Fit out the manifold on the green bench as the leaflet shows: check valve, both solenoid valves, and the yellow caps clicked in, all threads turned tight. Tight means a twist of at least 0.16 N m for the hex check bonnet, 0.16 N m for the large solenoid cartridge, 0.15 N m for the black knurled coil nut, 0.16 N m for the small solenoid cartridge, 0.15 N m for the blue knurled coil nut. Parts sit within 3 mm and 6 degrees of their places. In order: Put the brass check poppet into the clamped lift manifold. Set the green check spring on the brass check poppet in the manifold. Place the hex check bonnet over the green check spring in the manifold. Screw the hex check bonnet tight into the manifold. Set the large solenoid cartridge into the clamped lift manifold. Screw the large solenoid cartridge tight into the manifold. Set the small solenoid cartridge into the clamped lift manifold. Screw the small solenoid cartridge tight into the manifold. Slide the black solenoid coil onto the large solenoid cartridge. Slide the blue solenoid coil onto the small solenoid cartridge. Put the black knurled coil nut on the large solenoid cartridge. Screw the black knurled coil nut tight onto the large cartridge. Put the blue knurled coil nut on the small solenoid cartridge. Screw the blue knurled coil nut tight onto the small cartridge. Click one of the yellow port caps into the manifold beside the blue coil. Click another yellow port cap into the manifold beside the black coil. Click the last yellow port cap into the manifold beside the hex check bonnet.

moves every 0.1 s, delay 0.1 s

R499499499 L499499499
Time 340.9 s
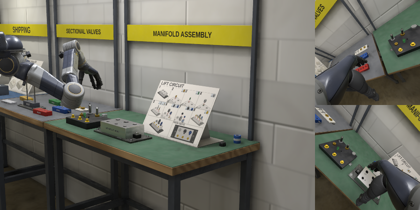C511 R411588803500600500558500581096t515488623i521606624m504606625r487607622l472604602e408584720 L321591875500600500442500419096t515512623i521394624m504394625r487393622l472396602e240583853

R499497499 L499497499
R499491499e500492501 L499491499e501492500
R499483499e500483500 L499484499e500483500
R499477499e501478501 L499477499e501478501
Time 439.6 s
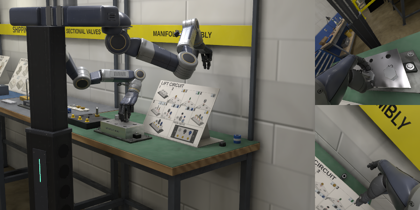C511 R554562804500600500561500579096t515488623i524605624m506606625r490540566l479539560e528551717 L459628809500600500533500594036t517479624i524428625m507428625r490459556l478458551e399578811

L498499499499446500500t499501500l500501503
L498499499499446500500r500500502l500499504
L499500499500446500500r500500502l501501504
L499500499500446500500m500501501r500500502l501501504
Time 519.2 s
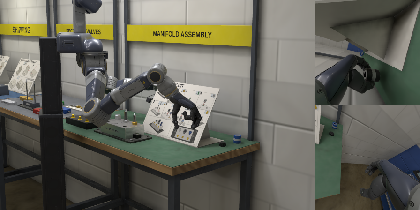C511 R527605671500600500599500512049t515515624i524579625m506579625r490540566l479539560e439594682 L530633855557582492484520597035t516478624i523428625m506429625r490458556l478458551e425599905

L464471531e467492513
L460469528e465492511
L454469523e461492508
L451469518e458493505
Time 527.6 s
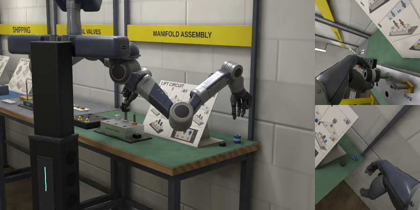C511 R588605722500600500554500584049t515515624i524579625m506579625r490540566l479539560e522594661 L459611809449584516500518402035t515479624i524429625m506429625r490457556l478458551e418538798

L498514499
L498514499
L499513499e504507498
L499513499e505506497
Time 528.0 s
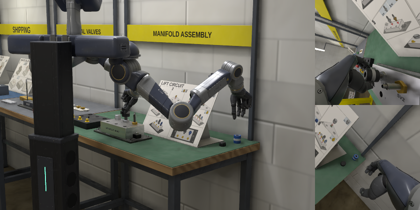C511 R588605722500600500554500584049t515515624i524579625m506579625r490540566l479539560e522594661 L459618809449585516500518402035t515478624i524429625m507429625r490457556l478458551e419543798

L498509500
L498504500
L499501499
L499500499
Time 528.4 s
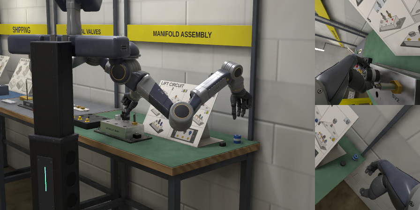C511 R588605722500600500554500584049t515515624i524579625m506579625r490540566l479539560e522594661 L459621809449585516500518402035t515479624i524429625m507429625r490457556l478458551e420545798

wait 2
L498500499t500489498i499506499m500505499
Lt500498500i500501500m500501500
Lt500501500i500499500m500499500
Lt500502500i500498500m500498500
Lt500503500i500497500m500497500
Lt500506500i500494500m500494500r500501501l500501501
Li500494500r500501502
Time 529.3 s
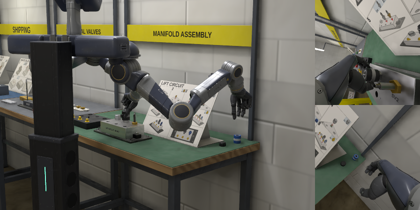C511 R588605722500600500554500584049t515515624i524579625m506579625r490540566l479539560e522594661 L459621809449585516500518402041t515482625i524425625m507425626r490457556l478458551e420545798

L499499500i500496500r500500505l501502505
Lt500501500i500499500r500501504l501501504
Lr500501507l501501506
L499498500l500501504
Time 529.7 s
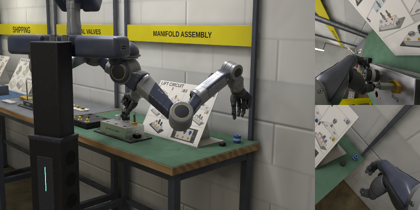C511 R588605722500600500554500584049t515515624i524579625m506579625r490540566l479539560e522594661 L459621809449585516500518402050t515486625i524420625m507421625r490459560l479460555e420545798

L498495500r500501504l500501504
R499499501 L498489499r500500502
R499499503500499500500 L498479499
R499499504 L499477500r500500501
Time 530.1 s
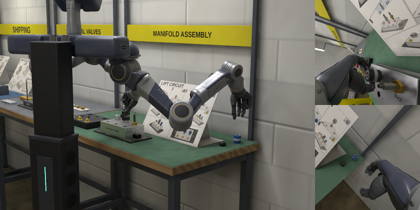C511 R588605723500600500554500584049t515515624i524579625m506579625r490540566l479539560e522594662 L459618809449585516500518402050t515486625i524421625m507421625r490460565l478461560e420544798

R499499503 L499486500e498500502
L498496499e497512505
R499499503501499500500t500501500 L497498500e496511505
R501499515501496499500i500499500m500499500 L494490501498502501500e494493503
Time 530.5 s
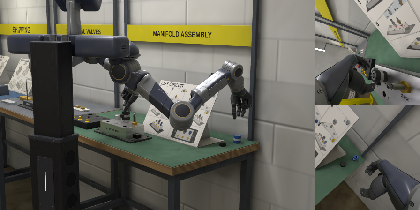C511 R588605724500600500553500585049t515515624i524579625m506579625r490540566l479539560e523594662 L459613809449585516500518402050t515486625i524421625m507421625r490460566l478461560e418543799

R504499527501494499500 L489483503496507501500e487475504
R506500536502492499500 L477487507490516502500e469468512
R507503541503491499500 L463494510485525504500e446476523
R506508542503491499500 L454496514481531503500e423481526
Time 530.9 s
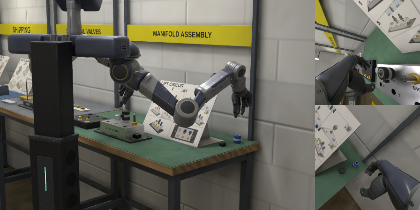C511 R591606737500600503544498590048t515515624i524578625m506579625r490540566l479539560e527592668 L452608811449585515483507402050t515486625i524421625m507421625r490460566l478461560e410535803

R506513540502491499500 L451497515479533500500e408482519
R505516535502492498500 L453497512481532497500e402493510
R505516530502493498500 L458496510483529495500e401518503
R505517527502494499500 L461496510484527494500e403540494
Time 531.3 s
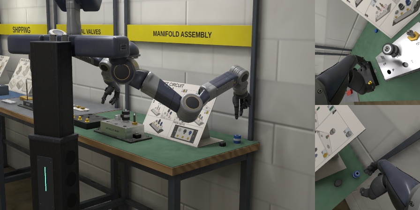C511 R594612754501600505532495595048t515515624i524578625m506578625r490540566l479539560e531590679 L433607817457589513439482423050t515486625i524421625m507421625r490460566l478461560e372528811

R505516525502494499500 L462497511486527493500e410547482
R504516523502495499500 L461497513487528492500
R503516520502496499500 L460497513488529492500
R502516514501497499500 L460497512489529492500
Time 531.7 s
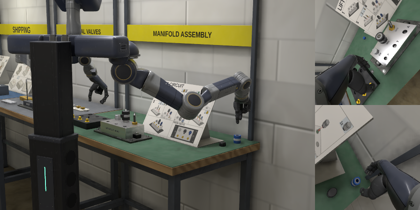C511 R596620765501600508524492597048t515515624i524578625m506578625r490540566l479539560e533589688 L417606822472596508411478459050t515486625i524421625m507421625r490460566l478461560e333545803

R501517507 L461497511491529491500
R500517503500499499500 L462498512492530491500e480543478
R500517501 L460498512493532490500e492541486
R500517500 L460498511493532490500
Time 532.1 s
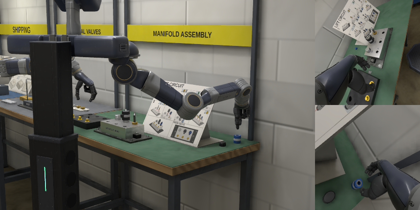C511 R597628768502600508521492597048t515515624i524578625m506578625r490540566l479539560e533590693 L401605826489599504401489504050t515486625i524421625m507421625r490460566l478461560e317560789

R499512500 L471499508496524493500
R499506499 L484500503498513496500
R499502499 L494500500499506499500
L498500499
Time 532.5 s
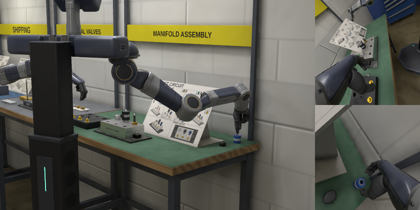C511 R597632769502600508521492597048t515515624i524578625m506578625r490540566l479539560e532592693 L391605830501600500406501533050t515486625i524421625m507421625r490460566l478461560e316569787

hold
hold
hold
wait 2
R499502499
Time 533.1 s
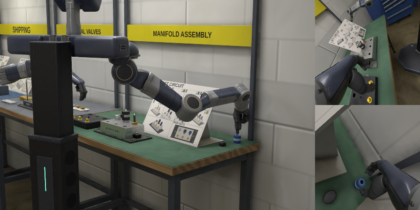C511 R597632769502600508521492597048t515515624i524578625m506578625r490540566l479539560e532592693 L391605830500600500406500534050t515486625i524421625m507421625r490460566l478461560e316569787

R498506500501500500500
R498512500
R499515500t500504500i500496500m500496500
R499513499t500512500i500488500m500488500
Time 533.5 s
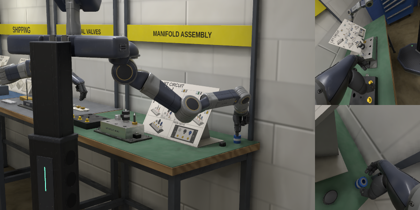C511 R596636769502600509521491597048t515515624i524578625m506578625r490540566l479539560e531593694 L391605829500600500406500534050t515486625i524421625m507421625r490460566l478461560e316569787

R499508499i500488500m500488500
R499503499t500501500i500499500m500499500
Rt500506499i499499499m500498499r500500498l500500499
Rt501514496i499495498m500495497r500500497l500500497
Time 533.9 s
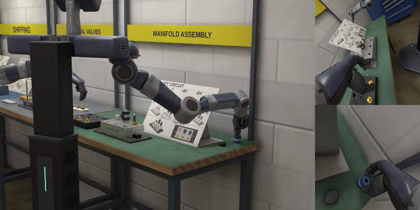C511 R596640769502600509521491597032t515523625i524570625m506570625r490540566l479539559e530595694 L391605829500600500406500534050t515486625i524421625m507421625r490460566l478461560e316569787

Rt502520495i499490498m500490497r500500497
Rr500500497l501500497
Ri499490498m500490497r500500497l501501498
Rr500500497l501501498
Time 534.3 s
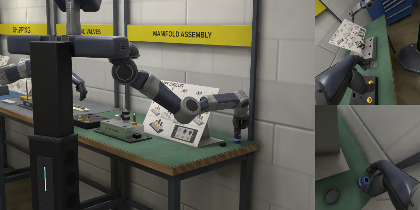C511 R596640769502600509521491597027t515527624i524568625m506569625r490540563l479539556e530595694 L391605829500600500406500534050t515486625i524421625m507421625r490460566l478461560e316569787

Ri499491498r500500497l500500498
Rt501518495l500500498
R499497499r500501497l500500498
R499494499
R499486497r500501498l500501498
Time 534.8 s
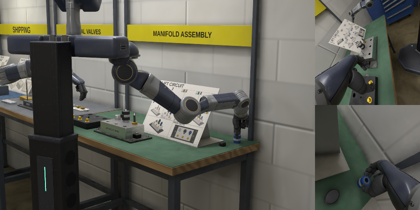C511 R596639769502600509521491597027t515526624i524568625m507569625r490540558l479540553e530595694 L391605829500600500406500534050t515486625i524421625m507421625r490460566l478461560e316569787

R498478494e504493493
R492472486r500501499e501496483
R485470476
R477470466500498500500
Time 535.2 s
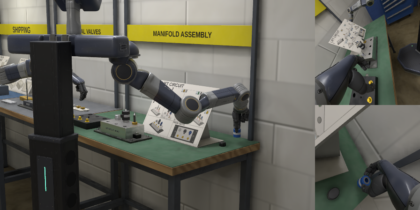C511 R594630765502600509521491597027t515526624i524568625m507569625r490541557l478541551e531593690 L391605830500600500406500534050t515486625i524421625m507421625r490460566l478461560e316568787

R472469461499494500500r499501499l500501500
R468469460499486500500
R466469462498477500500e498494477
R462469467498470499500e503488481
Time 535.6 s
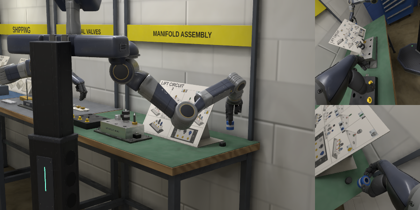C511 R582617748502600508507491599027t515526624i524567625m507569625r490542556l478542551e526597677 L391605829500600500406500534050t515486625i524421625m507421625r490460566l478461560e316569787

R457469472497466499500
R447472483497464500500e504488490
R437475494498464500500e505482486
R429483502498464500500e506474480
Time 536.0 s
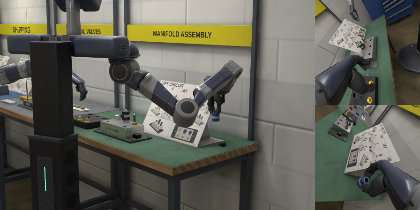C511 R562605739501600505458495591027t515526624i524567625m507569625r490542556l478542551e527592669 L391605829500600500406500534050t515486625i524421625m507421625r490460566l478461560e316569787

R425491507498463500500e508470483
R423497509498464501500e510474494
R424498511498464501500e514475506
R430499516498464502500e518481525
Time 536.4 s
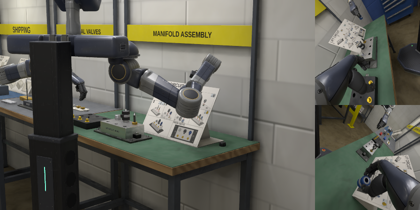C511 R530601741501600502417499556027t515526624i524567625m507569625r490542556l478542551e530581663 L391605829500600500406500534050t515486625i524421625m507421625r490460566l478461560e316569787

R437499523498464502500e520488545
R447499531498464502500e522480560
R455499538499464502500e518477571
R460499542499465502500e508482581
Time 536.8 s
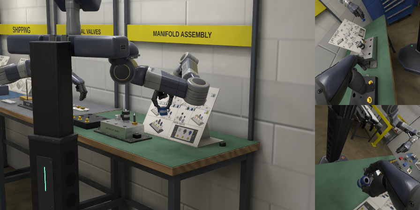C511 R504601752499600498400499505027t515526624i524567625m507569625r490542556l478542551e538573680 L391605830500600500406500534050t515486625i524421625m507421625r490460566l478461560e317569787

R461499544499465502500e498477585
R463498545499465502500e488472583
R465498545500465502500e476470582
R466501546500465503500e464470579
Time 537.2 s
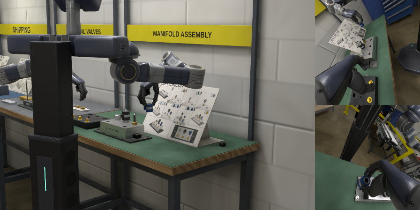C511 R488601772498600495411496454027t515526624i524567625m507569625r490542556l478542551e538562716 L391605830500600500406500534050t515486625i524421625m507421625r490460566l478461560e316569787

R468503546500466503500e452471575 Le501501501
R471504542500469502500e447484563
R475504535500474502500e447487549
R484504521500483502500e460485532
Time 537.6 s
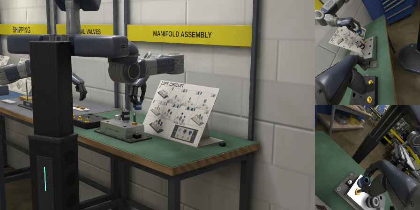C511 R474603792496600492444492418027t515526624i524567625m507569625r490542556l478542551e519552747 L391605830500600500406500534050t515486625i524421625m507421625r490460566l478461560e316569787

R493501510501491501500e477487515
Re491493505
R501499499
R501499498501500500500
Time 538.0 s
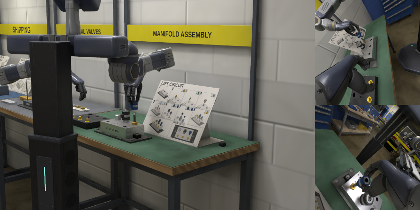C511 R471604796496600492454491411027t515526624i524567625m507569625r490542556l478542551e507547756 L391605830500600500406500534050t515486625i524421625m507421625r490460566l478461560e316569787

hold
hold
hold
hold
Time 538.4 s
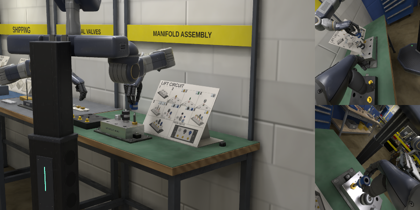C511 R471604797496600493455492411027t515526624i524567625m507569625r490542556l478542551e507546756 L391605830500600500406500534050t515486625i524421625m507421625r490460566l478461560e316569787

hold
hold
R502500498
hold
R501499498
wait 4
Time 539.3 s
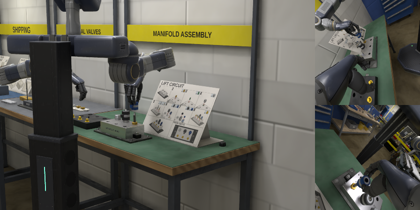C511 R472604796496600493455492411027t515526624i524567625m507569625r490542556l478542551e508547755 L391605830500600500406500534050t515486625i524421625m507421625r490460566l478461560e316569787

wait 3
R499499497500501499500
R498499496499503498500
R499500496
R500502497t502518495m499491498r500501499
R501506498
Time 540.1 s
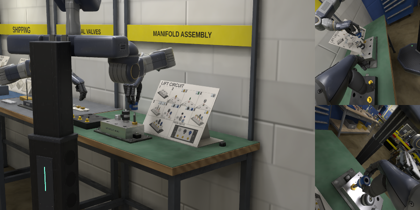C511 R471604796498600492452492413027t515526624i524567625m507569625r490542556l478542551e508547755 L391605830500600500406500534050t515486625i524421625m507421625r490460566l478461560e316569787

R501509498
R501512499
R500513499
R500513498e498505501
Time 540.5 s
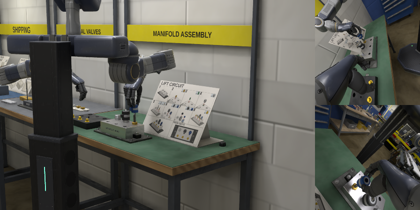C511 R471608796498600492452492413027t516526624i524567625m506569625r490543556l478542551e508549755 L391605830500600500406500534050t515486625i524421625m507421625r490460566l478461560e316569787

R500513498e497503502
R500513498
R501513498
R501513498
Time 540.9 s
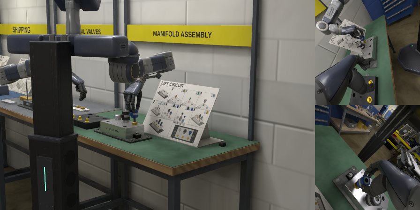C511 R471614796498600492452492413026t516526624i524567625m506569625r490543556l478542551e507551756 L391605830500600500406500534050t515486625i524421625m507421625r490460566l478461560e316569787

R500512498
R500508498
R500503498
hold
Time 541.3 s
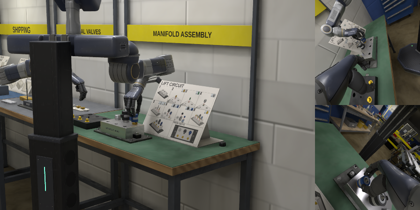C511 R471620796498600492452492413026t516526624i524567625m506568625r490543556l478542551e507554756 L391605830500600500406500534050t515486625i524421625m507421625r490460566l478461560e316569787

R500500498
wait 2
Rt500514496i499494498m500494497
Rt500505499i500498499m500498499
Rt500499500i500501500m500501500
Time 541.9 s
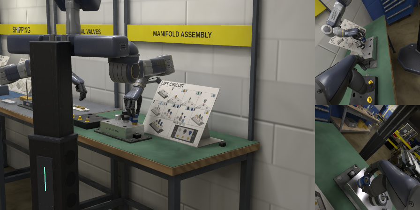C511 R471620796498600492452492413027t516526624i524567625m506568625r490543556l478542551e507555756 L391605830500600500406500534050t515486625i524421625m507421625r490460566l478461560e316569787

Rt500498500i500502500m500502500
Rt500497500i500503500m500503500
Rt500496500i500504500m500504500
Rt499494500i500506500m500505500r500498504l501498503
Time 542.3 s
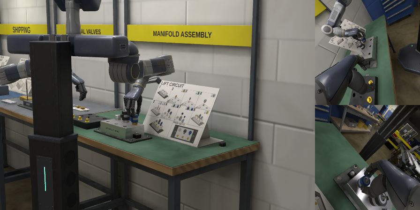C511 R471620796498600492452492413033t516523624i524570625m506571625r490543556l478542551e507555756 L391605830500600500406500534050t515486625i524421625m507421625r490460566l478461560e316569787

Rt499496500l500499503
Rm501502500r500498507l500499504
Rr500500504l500499502
Rr500500504l501498504
